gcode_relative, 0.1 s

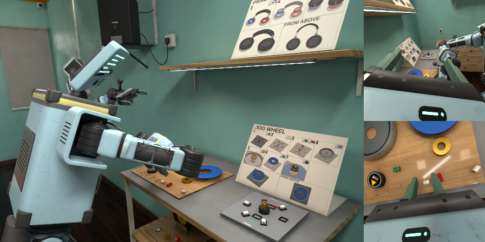R 403 -99 66, 54 -1 -84, -1 -100 0, 34. L 408 104 419, 19 -98 -7, -92 -15 -36, 110. Base. Camera -220 -1069 538, 60 78 -19, 78 -62 -5

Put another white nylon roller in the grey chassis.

T1 G91 G1 X-0.6 Y0.3 Z-1.5
